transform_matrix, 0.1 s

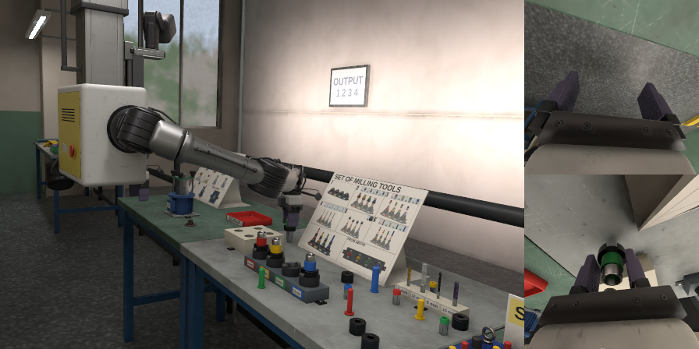R 635 -144 80, 0 0 -100, -33 -94 0, 42. L 257 369 118, 0 0 -100, 0 -100 0, 94. Base. Camera -391 -1361 458, 59 80 -13, 81 -59 4
right matrix: 0.944 -0.330 0.001 0.635 -0.330 -0.944 -0.003 -0.144 0.002 0.003 -1.000 0.080; gripper: 0.042
left matrix: 1.000 0.000 0.000 0.257 0.000 -1.000 0.000 0.369 0.000 0.000 -1.000 0.118; gripper: 0.094
base: 0.000 0.000 0.000

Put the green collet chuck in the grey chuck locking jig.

right matrix: 0.944 -0.330 0.002 0.635 -0.330 -0.944 -0.003 -0.144 0.003 0.002 -1.000 0.081; gripper: 0.021
